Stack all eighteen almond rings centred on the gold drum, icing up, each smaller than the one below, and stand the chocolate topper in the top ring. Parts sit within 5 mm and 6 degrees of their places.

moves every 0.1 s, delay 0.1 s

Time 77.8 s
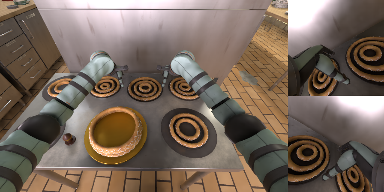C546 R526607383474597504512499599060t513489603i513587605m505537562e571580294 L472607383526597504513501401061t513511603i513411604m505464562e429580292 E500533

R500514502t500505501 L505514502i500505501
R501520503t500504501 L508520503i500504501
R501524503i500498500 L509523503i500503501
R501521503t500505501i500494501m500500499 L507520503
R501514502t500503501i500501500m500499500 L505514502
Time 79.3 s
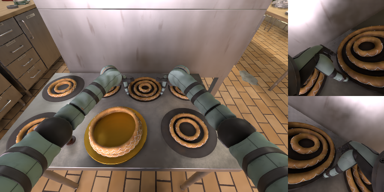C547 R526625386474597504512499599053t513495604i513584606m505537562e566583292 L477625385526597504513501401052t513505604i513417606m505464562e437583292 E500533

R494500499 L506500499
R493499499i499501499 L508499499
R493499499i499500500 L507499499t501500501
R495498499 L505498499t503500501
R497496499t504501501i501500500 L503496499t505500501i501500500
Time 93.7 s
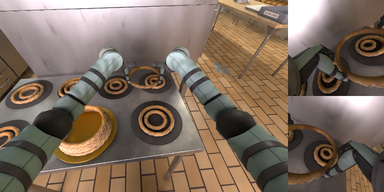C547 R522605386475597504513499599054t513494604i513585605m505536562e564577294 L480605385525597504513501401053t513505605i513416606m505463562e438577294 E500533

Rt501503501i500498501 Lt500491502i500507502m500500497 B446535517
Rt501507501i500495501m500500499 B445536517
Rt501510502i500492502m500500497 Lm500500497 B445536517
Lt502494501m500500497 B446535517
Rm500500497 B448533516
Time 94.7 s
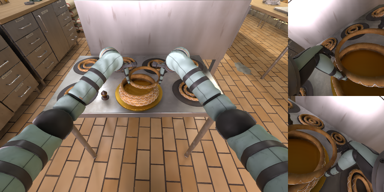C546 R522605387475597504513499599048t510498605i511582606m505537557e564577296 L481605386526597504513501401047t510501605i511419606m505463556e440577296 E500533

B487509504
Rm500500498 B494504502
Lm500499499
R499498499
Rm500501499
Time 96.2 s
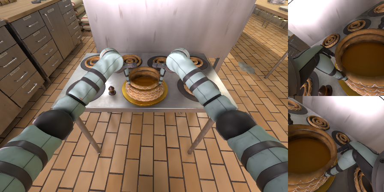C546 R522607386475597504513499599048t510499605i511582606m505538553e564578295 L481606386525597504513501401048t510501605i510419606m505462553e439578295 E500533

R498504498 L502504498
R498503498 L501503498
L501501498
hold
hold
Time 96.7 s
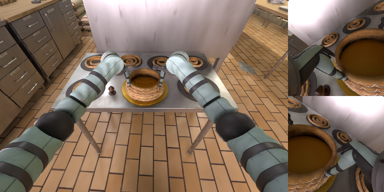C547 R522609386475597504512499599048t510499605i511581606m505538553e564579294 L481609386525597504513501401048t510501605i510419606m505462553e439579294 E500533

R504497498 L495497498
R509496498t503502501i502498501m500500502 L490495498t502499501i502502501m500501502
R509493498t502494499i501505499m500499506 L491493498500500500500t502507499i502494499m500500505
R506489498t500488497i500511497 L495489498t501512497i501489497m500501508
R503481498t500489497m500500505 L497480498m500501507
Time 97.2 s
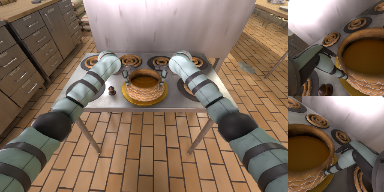C547 R525608386474597504512499599046t513500606i513580607m505537555e566579294 L478608385526597504513501401047t512501606i513420607m505463555e437579294 E500533

R500474498m500500505 L499475498i500494498m500500505
R500482498t500497499 L500482498m500500502
R500493498
hold
hold
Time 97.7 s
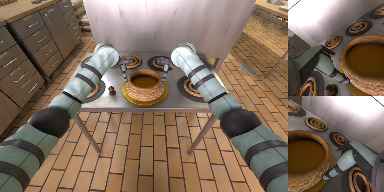C546 R526600386474597504512499599060t513490603i513589604m505536562e567576296 L477600386526597504513501401060t513510603i513412604m505463562e437576295 E500533

hold
hold
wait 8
B502501500
B508503500
B517506500
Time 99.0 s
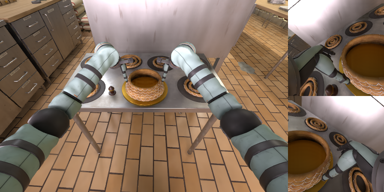C546 R526600386474597504512499599060t512489603i513589604m505537562e566576296 L477600386525597504513501401060t513510603i513412604m505463562e436576295 E500533

B526510500
B534513500
R498500501 B541515500
B546517500
B550519500
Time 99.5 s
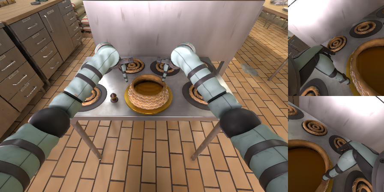C546 R526601386474597504512499599061t512489603i513589604m505537562e566576296 L477601386525597504513501401060t513510603i513412604m505463562e437576296 E500533

B553520499
B555520499
B555520500
B554520500
B551519500
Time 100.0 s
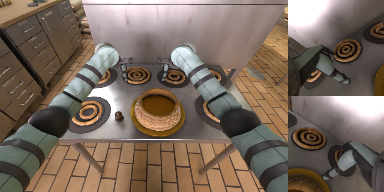C547 R526601386474597504512499599061t512489603i513589604m505537562e566576295 L477601386525597504513501401060t513510603i513412604m505463562e437576295 E500533

B546518500
B540515500
B534513500
B526510500
B517506500
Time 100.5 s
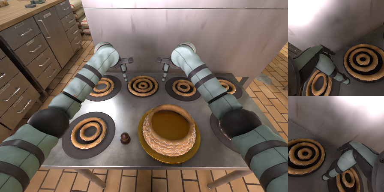C547 R526600385475597504512499599061t512489603i513589604m505537562e567576294 L477601385526597504513501401060t513510603i513412604m505463562e437576294 E500533

B509503500
hold
hold
hold
hold
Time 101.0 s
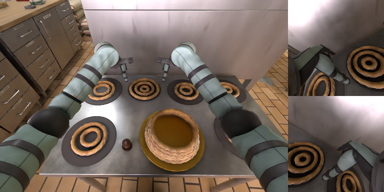C546 R526600386474597504512499599061t512489603i513589604m505537562e567577295 L477600385525597504513501401060t513510603i513412604m505463562e436576295 E500533

hold
hold
hold
hold
hold
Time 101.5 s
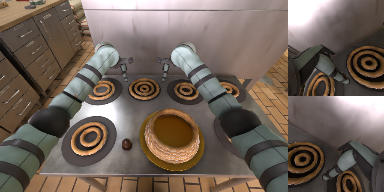C547 R526600386474597504512499599061t512489603i513589604m505537562e566576295 L477601385525597504513501401060t513510603i513412604m505463562e437576295 E500533

hold
hold
hold
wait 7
R500500498t500502501i500499500 L500500498t500498500i500501500
R499508498t500506501i500495501 L501508498t500494502i500502501
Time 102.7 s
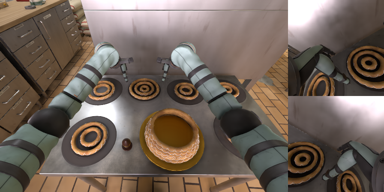C546 R526601386474597504512499599060t512489603i513589604m505537562e566576295 L477601385525597504513501401060t513510603i513412604m505463562e437576295 E500533

R497519498t500505501i500496501 L501519498t500490502i500506501m500500499
R496531497i500497501 L502531497t500497501i500501500m499500500
R495537497 L503537497
R496532497 L502531497i500499500m500500501
R497522497 L501522497
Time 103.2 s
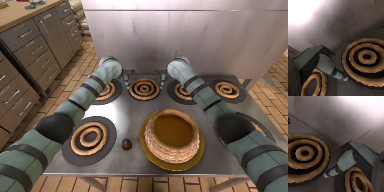C547 R524616385474597504512499599053t513495604i513584605m505537562e565581293 L478616385525597504513501401052t513504605i513416605m505464562e438581293 E500533

R499510497 L501510497
R500501498
L500498498
hold
R500499498 L500499499
R500505498 L500505499
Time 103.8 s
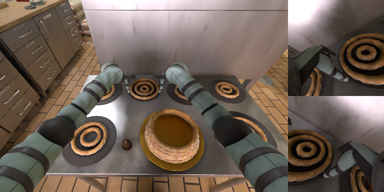C546 R523620385474597504512499599053t513495604i513584605m505537562e564584292 L479620385525597504513501401053t513505605i513417606m505463563e438584292 E500533

R500511499 L500511499
R499511499 L500512499
R498508498 L501508499
R496504498 L503504499
R494500499 L506500499
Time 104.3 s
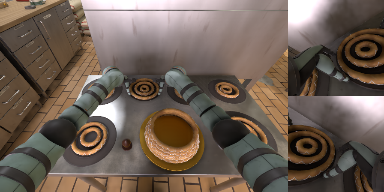C547 R523626385474597504512499599053t513495604i513584605m505537562e563585292 L479626385525597504513501401053t513505605i513417606m505463563e440584292 E500533

R493499499 L508500498t500499500
R494499499 L507499499
R496498499 L505498499
R497496499t504501501 L503496499t504499500
R498490499t505502501 L502491498t505498501
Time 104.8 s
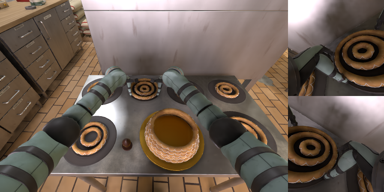C546 R520626386475597504512499599053t509494604i512584605m505537562e560583293 L481626386525597504513500401054t509506604i512416605m505463563e443583293 E500533

R498484498t505502501 L502484498
R498477497t505501501i502499500 L502477498t505499500
R498471497t506501501 L502472497i502502500
R498468498 L502468497t506499500
R498467498t507501500i503499501 L501467498
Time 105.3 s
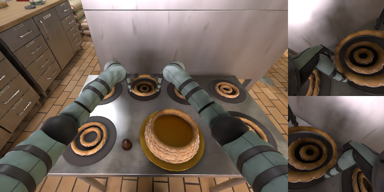C547 R520618386475597504512499599053t511495605i512584605m505537562e561582293 L482618386525597504513501401053t511505604i512415605m505463563e441582293 E500533

R498469498 L502469498t506499501
R498473498 L502472498t506499501i502503501
R498479498i502498501 L502478498
R498484498i502497501 L502484498t507499501
R498489498t506500500 L502490498i502503502
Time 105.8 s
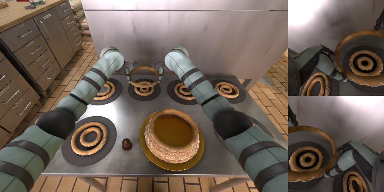C546 R520604386475597504512499599053t512495604i513585605m505537562e562577295 L481604386525597504513501401053t511505604i512416605m505463563e440577295 E500533

Ri501497501
Rt507500500
L503497498t504499501i501502501
Lt502495501i501505501m500500499
Ri501498500 Lt501491502i500508502m500500497 B495498500
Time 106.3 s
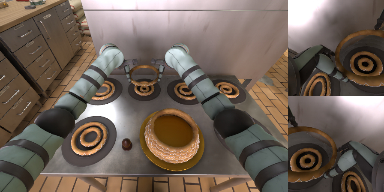C547 R520602386475597504512499599053t512495604i513584606m505537562e562577295 L481602386525597504513501401054t512506605i512416605m505463563e440576295 E500533

Ri501499500 B485494500
Ri501499500 Lt504491502m500500497 B474490500
Rt507502501 Lm500500497 B464486500
B456483500
B450481500
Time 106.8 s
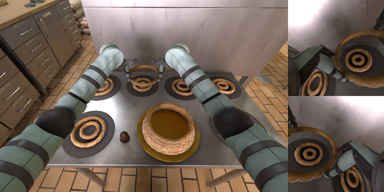C547 R520602385475597504512499599053t513494604i513583605m505537562e563577294 L482602385525597504513500401051t509504605i511417606m505463559e441576293 E500533

Lt506493502m500500497 B445479500
Rt506502501 B442477500
B440477500
Lm500500498 B441478500
B443478500
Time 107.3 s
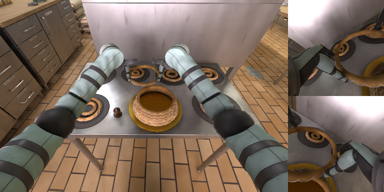C547 R520602385475597504512499599053t513495605i513583605m505537562e562577295 L481602385525597504513501401051t510504605i511417606m505463555e440576295 E500533

B448480500
Lm500499499 B454482500
Rt506502500 B462485500
B471489500
B481493500
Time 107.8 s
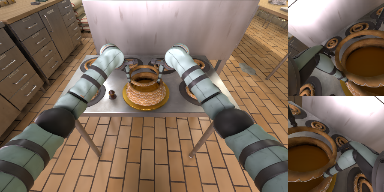C546 R520602386475597504512499599053t513495605i513584605m505537562e561577297 L481602386525597504513501401051t510504605i511417606m505463553e440576296 E500533

B492497500
hold
hold
hold
Rt507502500
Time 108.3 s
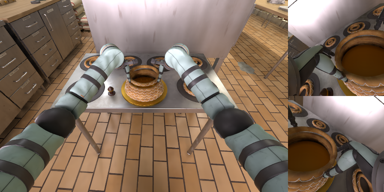C547 R520602386475597504512499599053t512495604i513584605m505537562e562576295 L482602386525597504513500401051t510504605i511417606m505462553e441576295 E500533

hold
hold
hold
hold
Rt506502501
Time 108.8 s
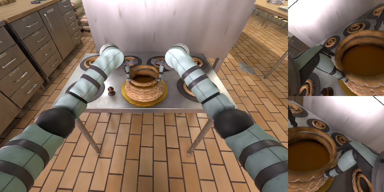C546 R520602386475597504512499599053t513495604i513584605m505537562e562577296 L481602386525597504513501401051t510504605i511417606m505462553e440576295 E500533

Ri501498501
R499500497 L503499496
R499504496 L503503496
R499505497 L503505497
R498505498 L503505498
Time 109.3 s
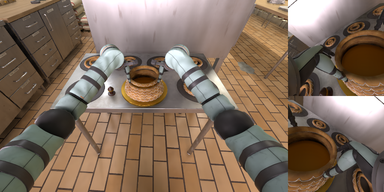C546 R521603385475597504512499599052t513495604i513584605m505537562e562578295 L482603385525597504513501401051t510504605i511417606m505462553e440577295 E500533

R498504498 L502504498
R498503498i501497501 L502503497
R498501498 L502501497
Ri501498500
Ri501499500
